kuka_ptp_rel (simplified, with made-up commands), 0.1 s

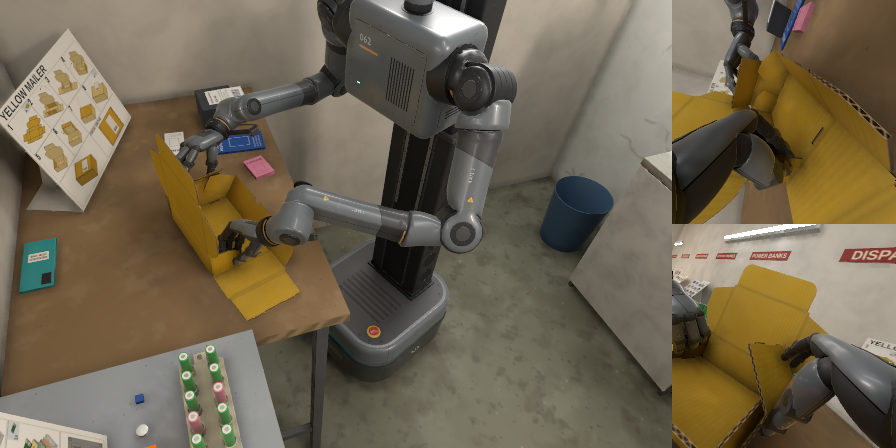R joints -23 20 0 126 52 -29 -19, 507 -253 887, 56 36 -75, 78 10 62, 88, tips 15 -6 124, 28 99 125, 6 99 125, -13 41 66. L joints 20 25 -40 104 47 -51 -59, 550 -18 832, 50 -13 -85, 9 99 -10, 0, tips 14 -38 122, 24 -50 123, 6 -52 124, -13 -55 120. Torso joints 673. Base. Camera 908 673 1743, -48 -49 -72, -75 66 5

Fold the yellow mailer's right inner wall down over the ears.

R: PTP_REL {A1 0.00, A2 -0.03, A3 -0.07, A4 -0.02, A5 -0.13, A6 0.12, A7 -0.11}
R: GRIP(88.0)
